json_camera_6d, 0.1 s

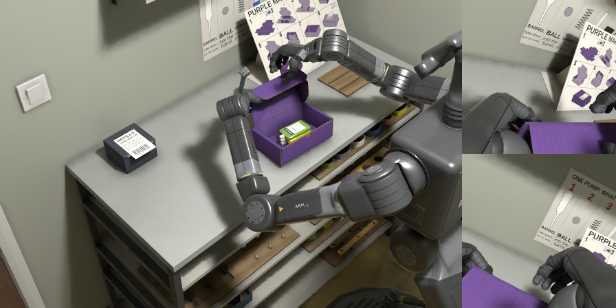R 148 -240 1799, -32 65 69, -60 -70 39, 35, tips 16 23 123, 21 73 125, 4 75 125, -12 75 122, -27 77 109. L 95 -169 1815, 77 3 64, 59 35 -72, 3, tips 14 -39 122, 21 -57 124, 4 -58 124, -13 -59 122, -27 -59 109. Base. Camera 2177, -3 -73 -68
{"right": {"position": [0.148, -0.240, 1.799], "rotation": [-0.734, 0.292, -0.613, -0.601, -0.699, 0.388], "gripper": 0.035, "thumb": [0.016, 0.023, 0.123], "index": [0.021, 0.073, 0.125], "middle": [0.004, 0.075, 0.125], "ring": [-0.012, 0.075, 0.122], "little": [-0.027, 0.077, 0.109]}, "left": {"position": [0.095, -0.169, 1.815], "rotation": [0.245, -0.936, -0.252, 0.594, 0.350, -0.724], "gripper": 0.003, "thumb": [0.014, -0.039, 0.122], "index": [0.021, -0.057, 0.124], "middle": [0.004, -0.058, 0.124], "ring": [-0.013, -0.059, 0.122], "little": [-0.027, -0.059, 0.109]}, "base": [0.000, 0.000, 0.000]}

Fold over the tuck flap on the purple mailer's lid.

{"right": {"position": [0.147, -0.229, 1.811], "rotation": [-0.760, 0.286, -0.584, -0.618, -0.596, 0.512], "gripper": 0.026, "thumb": [0.016, 0.026, 0.123], "index": [0.021, 0.070, 0.125], "middle": [0.004, 0.072, 0.125], "ring": [-0.012, 0.075, 0.122], "little": [-0.027, 0.077, 0.109]}, "left": {"position": [0.097, -0.161, 1.821], "rotation": [0.242, -0.942, -0.231, 0.593, 0.332, -0.734], "gripper": 0.000, "thumb": [0.013, -0.063, 0.111], "index": [0.020, -0.043, 0.118], "middle": [0.005, -0.053, 0.122], "ring": [-0.012, -0.057, 0.121], "little": [-0.028, -0.057, 0.108]}, "base": [0.000, 0.000, 0.000]}
